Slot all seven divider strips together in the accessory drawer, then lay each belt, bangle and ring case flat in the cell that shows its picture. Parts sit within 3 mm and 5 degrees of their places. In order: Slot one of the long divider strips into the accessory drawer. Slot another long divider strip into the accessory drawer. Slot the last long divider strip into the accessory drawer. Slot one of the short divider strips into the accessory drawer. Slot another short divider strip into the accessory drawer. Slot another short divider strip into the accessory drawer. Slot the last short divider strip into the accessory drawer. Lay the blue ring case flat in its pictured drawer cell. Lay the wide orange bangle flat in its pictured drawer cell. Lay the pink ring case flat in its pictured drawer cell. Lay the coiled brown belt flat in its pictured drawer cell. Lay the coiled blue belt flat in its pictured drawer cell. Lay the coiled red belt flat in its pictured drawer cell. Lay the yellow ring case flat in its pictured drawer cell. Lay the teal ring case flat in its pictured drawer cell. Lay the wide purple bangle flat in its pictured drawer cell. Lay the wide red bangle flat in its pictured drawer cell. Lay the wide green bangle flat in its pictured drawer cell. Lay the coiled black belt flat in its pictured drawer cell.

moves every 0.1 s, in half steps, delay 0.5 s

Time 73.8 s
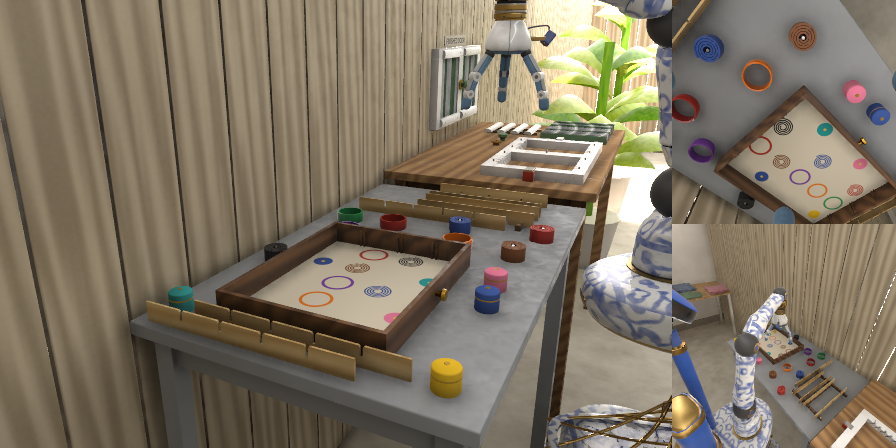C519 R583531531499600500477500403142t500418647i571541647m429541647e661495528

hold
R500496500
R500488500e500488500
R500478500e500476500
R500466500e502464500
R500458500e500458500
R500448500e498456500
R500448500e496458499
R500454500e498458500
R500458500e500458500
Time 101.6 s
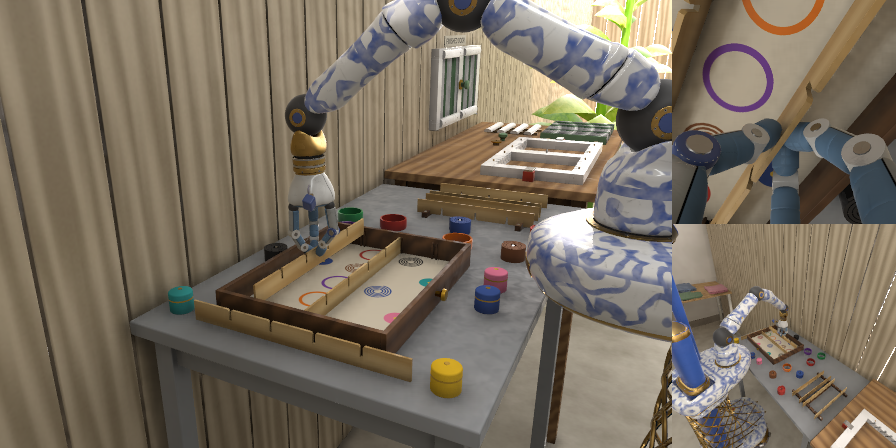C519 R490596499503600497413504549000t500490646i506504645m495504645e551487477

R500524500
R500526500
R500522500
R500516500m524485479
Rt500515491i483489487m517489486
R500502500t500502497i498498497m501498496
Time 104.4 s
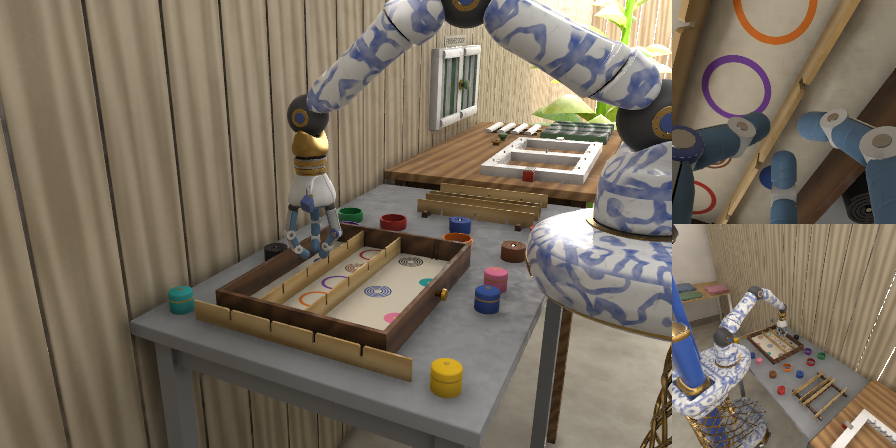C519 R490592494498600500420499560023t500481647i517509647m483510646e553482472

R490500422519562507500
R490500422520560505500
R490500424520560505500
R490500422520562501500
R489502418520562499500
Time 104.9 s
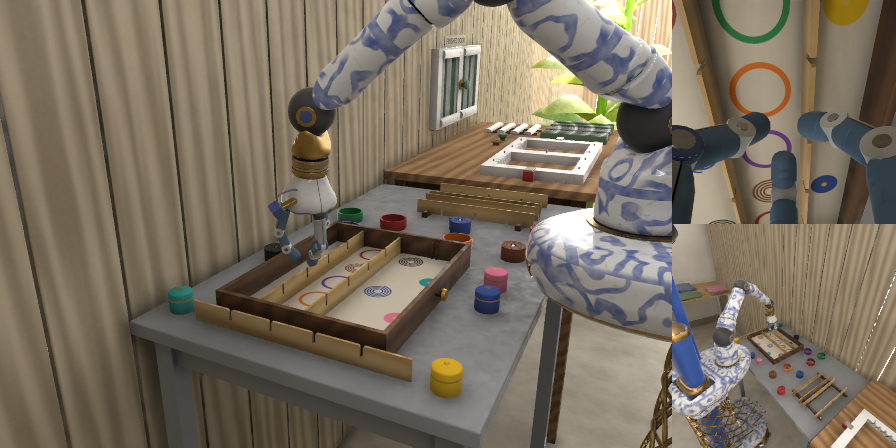C519 R488590475493599514458484589023t500481647i517509647m483510646e556478452

R487508416519558496500
R488514422517552496500
R492524440513540496500
R497530463506526497500
R500520486502514498500
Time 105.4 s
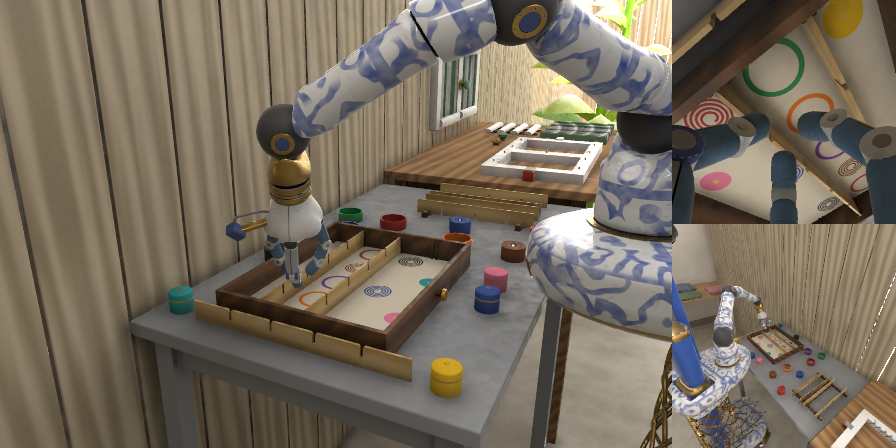C519 R485590452506594534518465592023t500481647i517509647m483510646e555495423

R500506498
hold
hold
R500522502500500498500t500502499i498499499m502499499
R500542502t500505498i493496497m506497497
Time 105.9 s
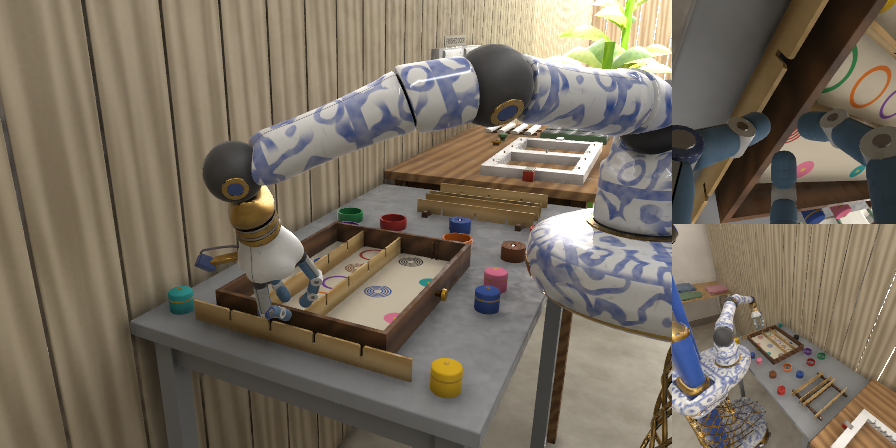C519 R484595438521589539544455578023t500481647i517509647m483510646e549514421

R498548500498500498500t500501499i498499499m502499499
R500540500t500504499i495497498m505497498
R500524502t500506497i492496496m508495496
Rt500508497i491495495m509495496
Rt500497502i504503503m496502503
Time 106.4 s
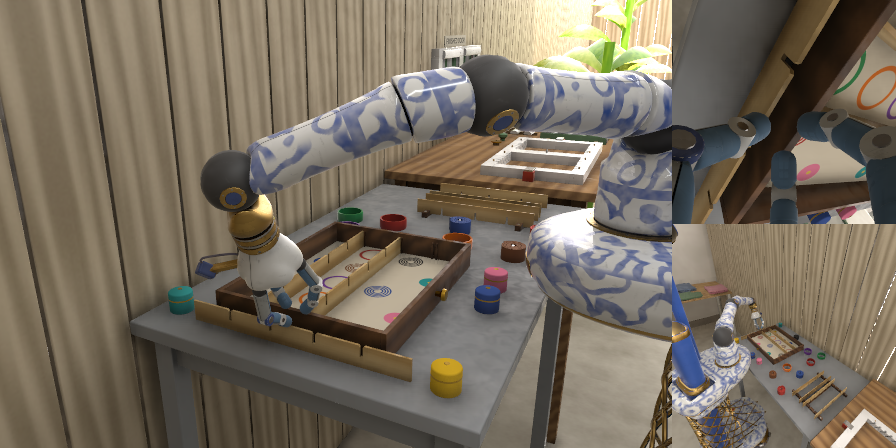C519 R484600439522589539544455578019t500483646i515508646m485509646e547519423

Rt500494503m495503504
Rt500499501i502500502m498501502
Rt500511494i487492492m513492492
Rt500521488i475485482m524486483
Rt500502501i500500502m500500502
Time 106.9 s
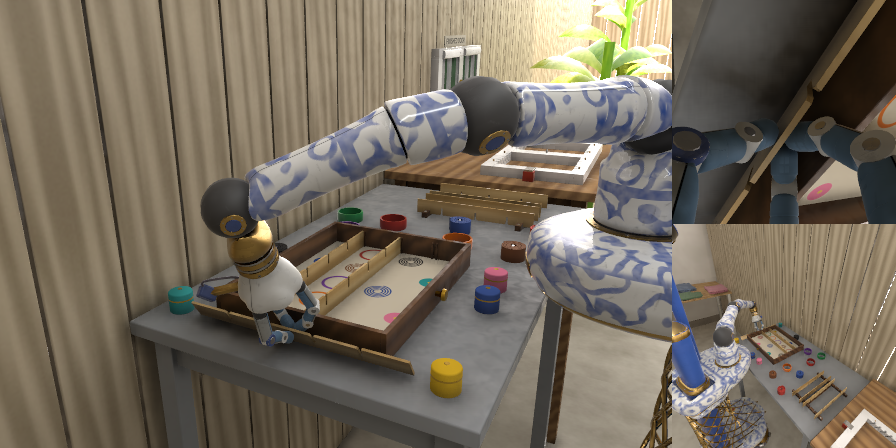C519 R484605439523589538544455578004t500488644i507505642m492505642e546523424

Rt500494503i507504504m497501504
Rt500502499i497498499m502498499
Rt500512493i485491489m514491489
Rt500523487i474484480m525486480
Rt500520489i477486482m523487482
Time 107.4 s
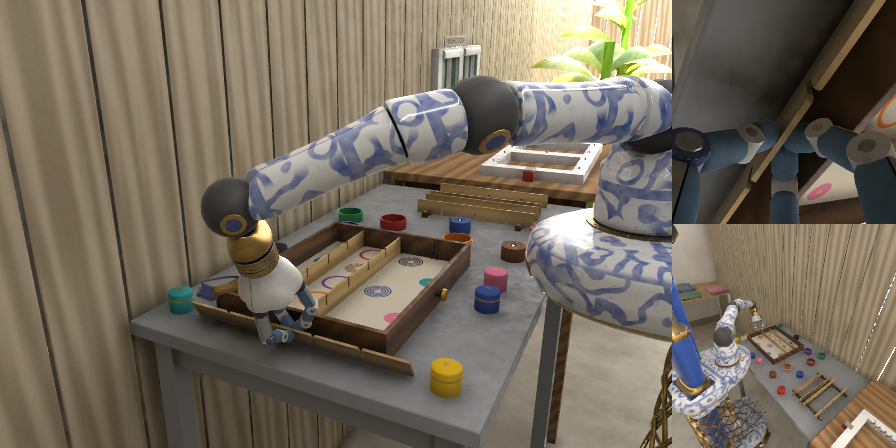C519 R484605439523589538544455578000t500489644i506504642m494504642e546523424

Rm522487483
hold
hold
R500480500
R500456500
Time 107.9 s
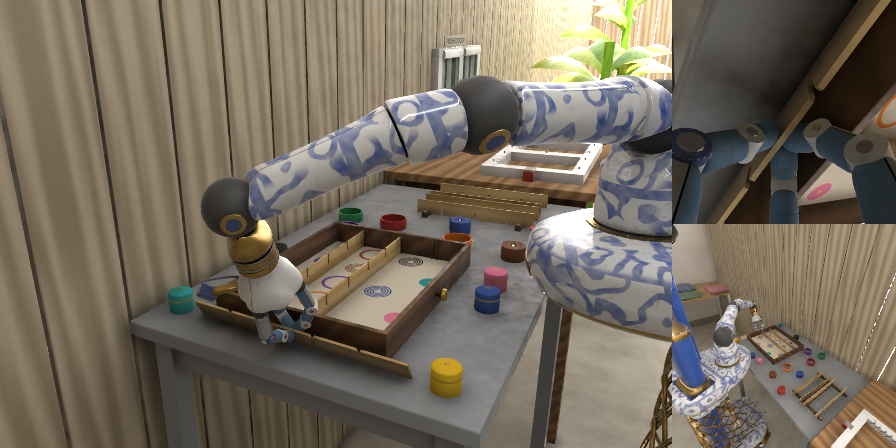C519 R484605439523589538544455578000t500489644i505504643m495503643e546523424

R502434500
R504422503500496500500
R521434521496482501500e540412471
R541454540489468505500
R556470550487456504500
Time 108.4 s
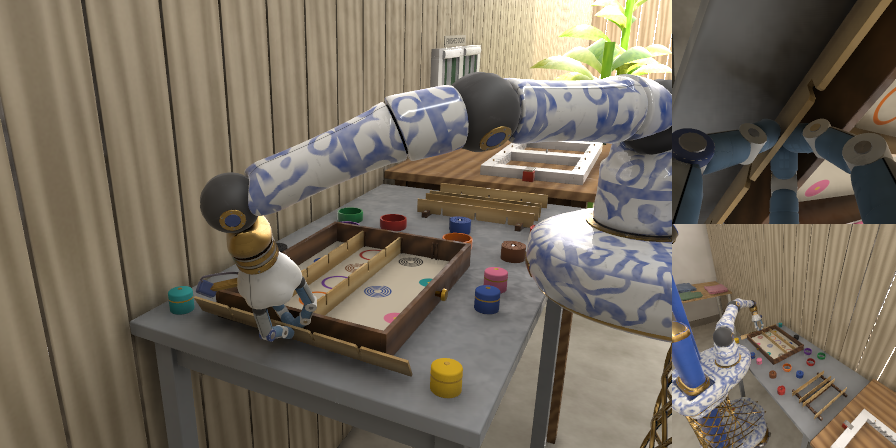C519 R484602439523589538544455578000t500489644i505504643m494503643e546522424

R559488554486448502500
R560498552484442502500
R556500550484442500500
R554500548484442498500
R550500549482442496500
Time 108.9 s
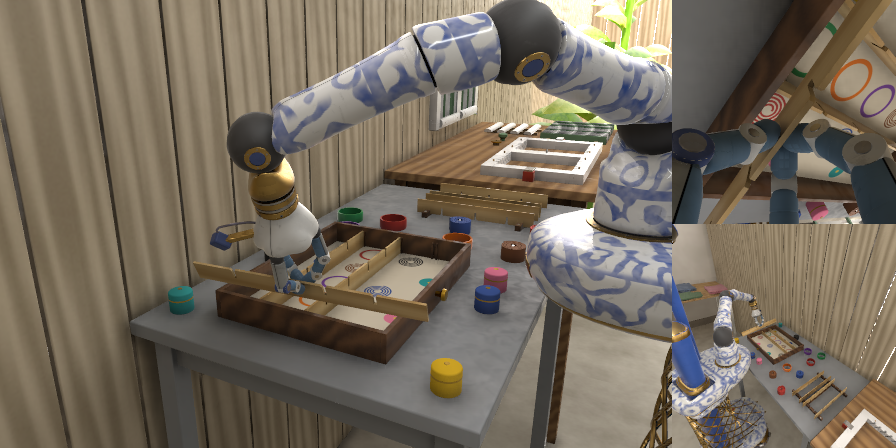C519 R489587444514592537531461587000t500489644i505504643m494503643e554501419

R552498549483442494500
R550500549485444492500
R552500549485442490500
R552500549485442488500
R554504552485444488500
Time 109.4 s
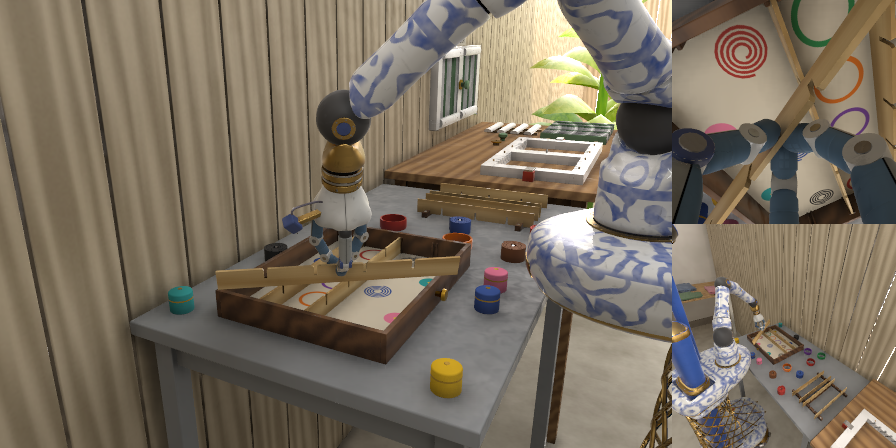C519 R505586459495597523475477594000t500489644i505504643m494503643e569471431

R553508554488448486500
R546514547491456489500
R532520531495468491500
R518516517497482494500
R507508507
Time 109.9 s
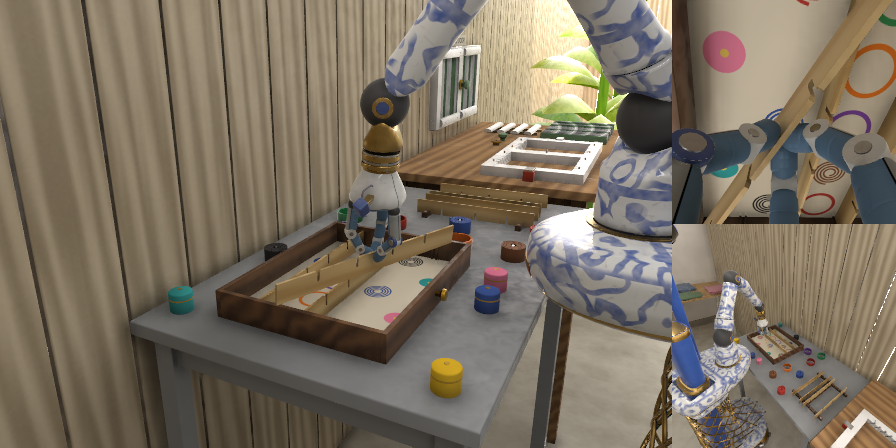C519 R518586470494600508432490573000t500489644i505504643m494503643e573462450

hold
R500500500500500500500
hold
hold
R500500500498498502500
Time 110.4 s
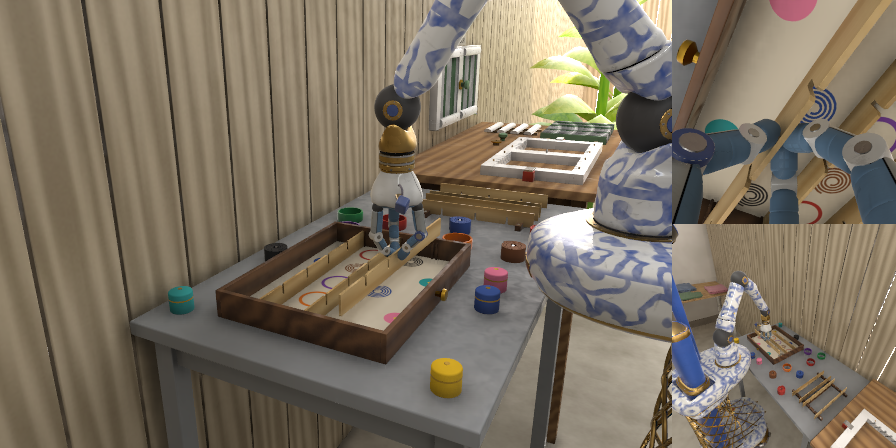C519 R527590479500600501413500550000t500489644i505504643m494503643e573461463

R500502500494492503500
R500506502494492501500
R498508502
R498508500
R500506500
R502506502
R500508500
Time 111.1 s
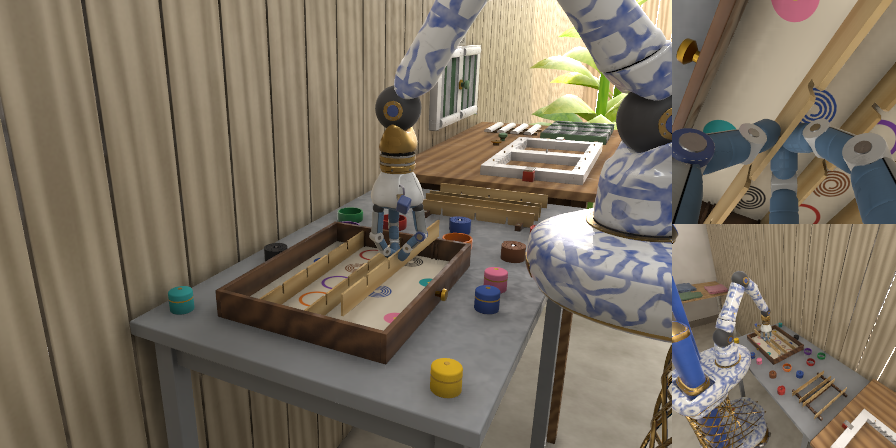C519 R527591479499600499412500547000t500489644i505504643m494503643e573462465

R500510500
R500510500
R500510500502500500500
R500510500
R500506500
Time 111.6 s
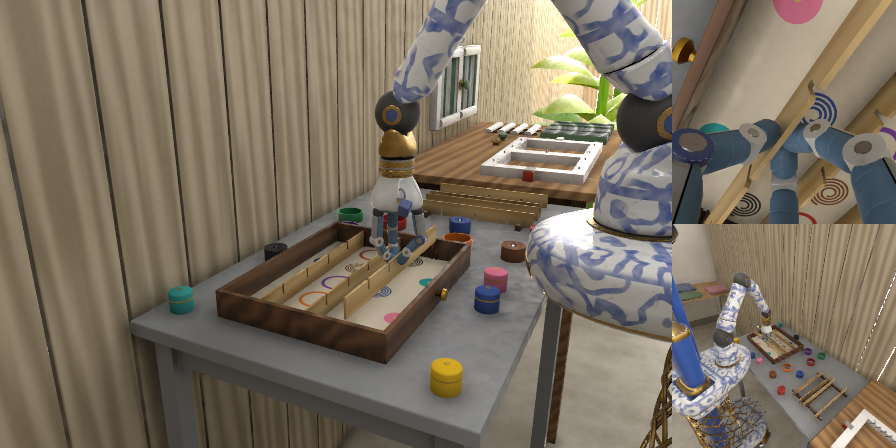C519 R527593479500600498411501546000t500489644i505504643m494503643e571463466

R500502500
hold
hold
R500510500
R500520500
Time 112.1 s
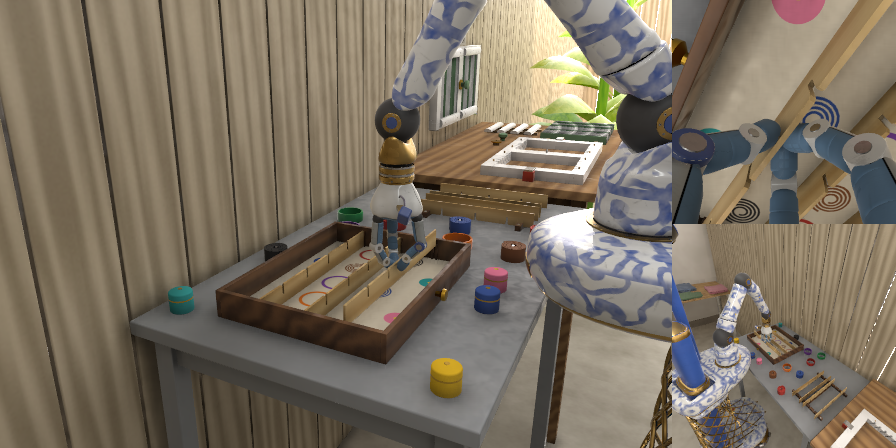C519 R526596479499600499411500546000t500489644i505504643m494503643e569464466

R500526500
R500526500
R500522500
R500516500t500514492i483490488m517490488
R500508500t500505497i494496496m506496496
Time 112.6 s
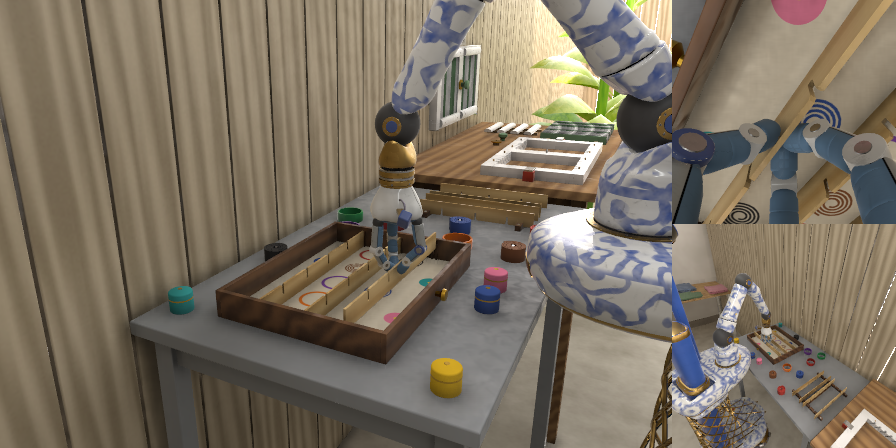C519 R527598479500600499411500546000t500489644i505504643m494503643e568465466

R500502500500500498500t500499500i501500500m499500500
Rt500499500i501501500m499501500
Rt500499500i501501500m499501500
Rt500498500i502501500m498501500
Rt500497500i502501500m498501500
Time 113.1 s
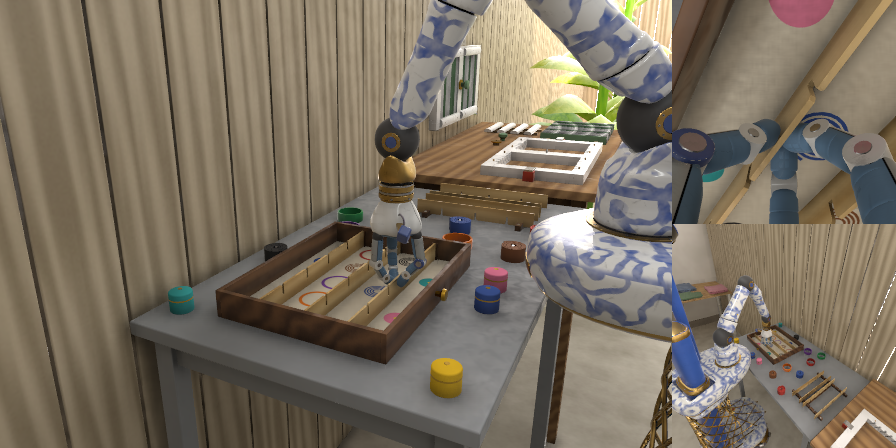C519 R526603479499600499411500546000t500489644i505504643m494503644e564469468

Rt500497500
Ri504502500m496502500
Rt500499501i506502502m495503502
Rt500498501i506503502m494503502
Ri505502502
Rt500498501
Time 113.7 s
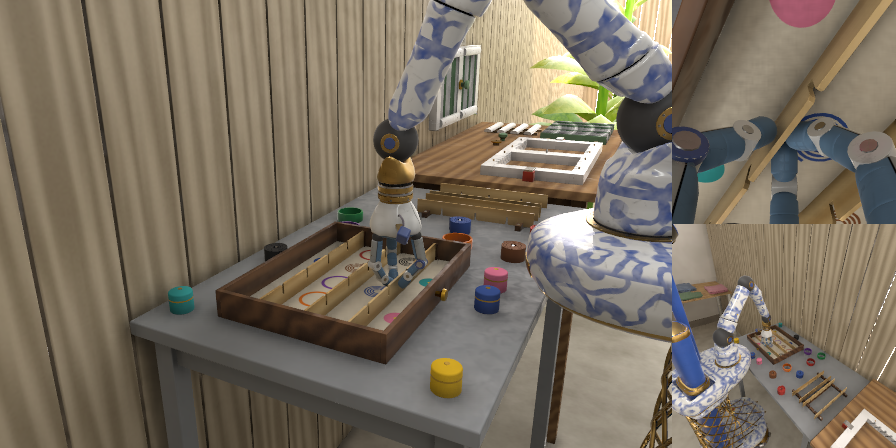C519 R527603479500600499411501546007t500485645i508506644m491505644e564469467

Ri502501501m498501501
hold
hold
R500478500i501500500
R501458504t500499500i502501500m498501500
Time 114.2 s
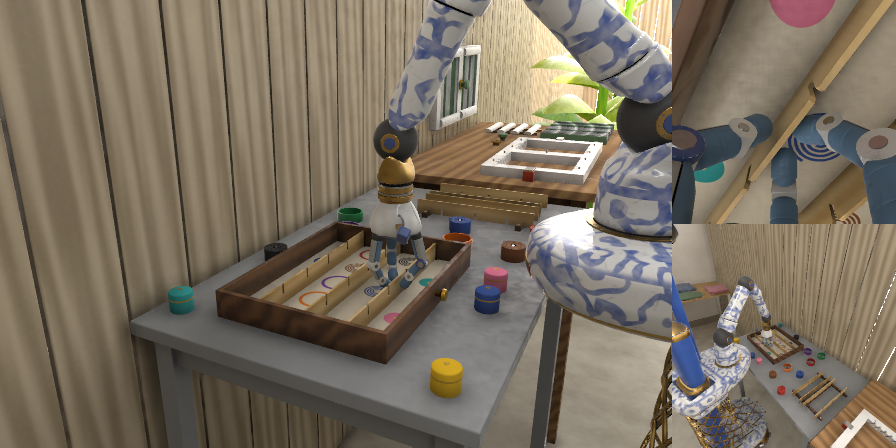C519 R526603479500600499411501546019t500482646i515509646m485509646e564469467

R511450522500494500500
R522452547500486500500
R536468575500476500500t500499500
R546486597500468500500
R550496608500462498500
R552500610500460498500
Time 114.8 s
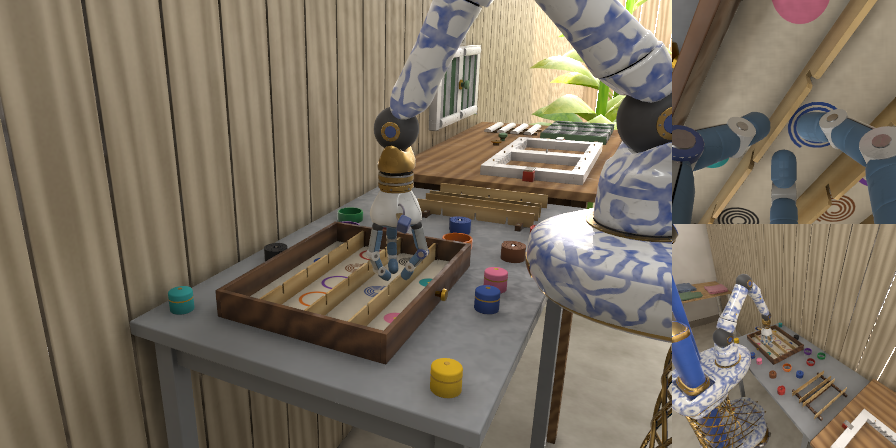C519 R527597480500600499411501545023t500481647i516510646m483510647e567466467

R550500608502456500500
R550500608502454500500
R551500606500452500500
R550500608500450500500
R548500607502452500500
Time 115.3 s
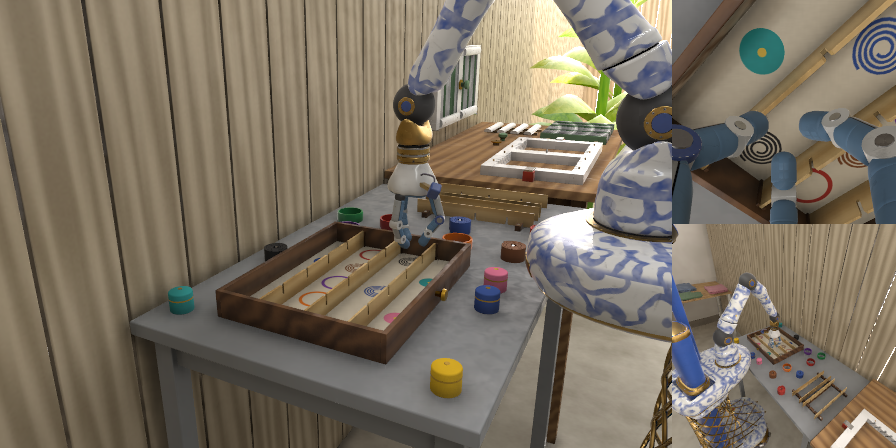C519 R538592504500600499402500519025t500479647i517510647m482510647e577461479

R550500608502450500500
R552500610502450500500
R550500608502452500500
R550500608502452500500
R548500607500456500500
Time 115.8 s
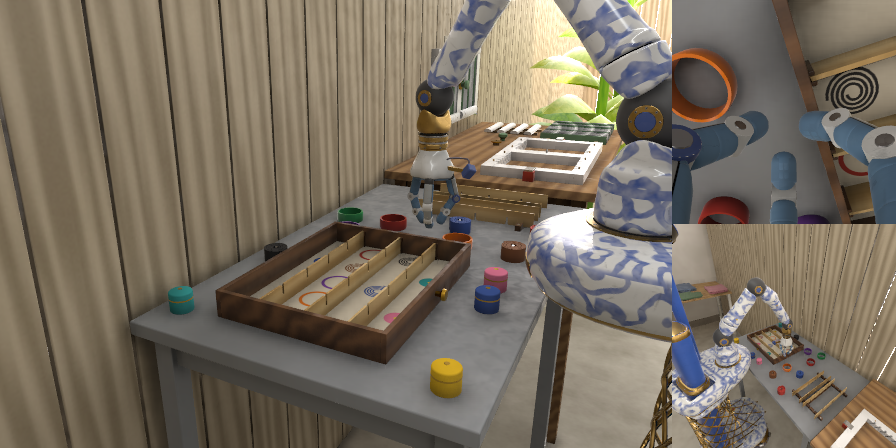C519 R551592533500600499403500475025t500479647i517510647m482510647e586463498

R550500608500458500500
R549502605502460500500
R544508595502468500500
R536514577502476500500
R525522554502482500500
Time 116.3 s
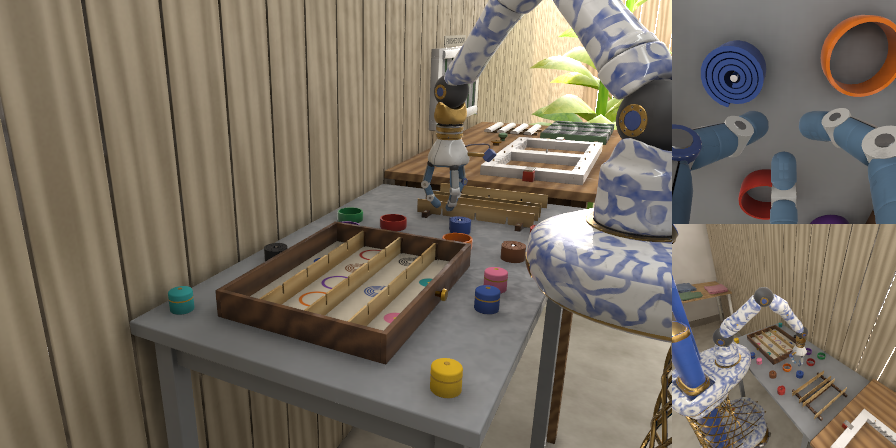C519 R565592563499600500424499435025t500479647i517510647m482510647e597470514

R512526532502488500500
R504516513
hold
R500500500
hold
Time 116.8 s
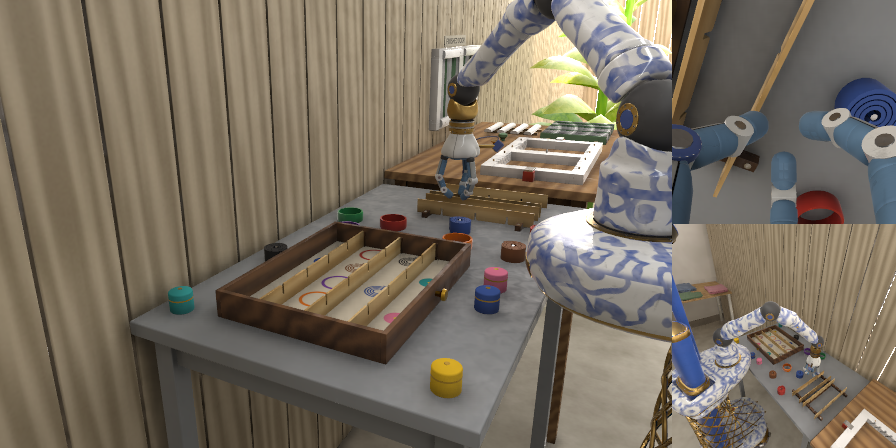C519 R577594588499600500447499415025t500479647i517510647m482510647e607482529

R500498500
R500482498
R501464494
R501456480500500502500
R500462468
R502486468
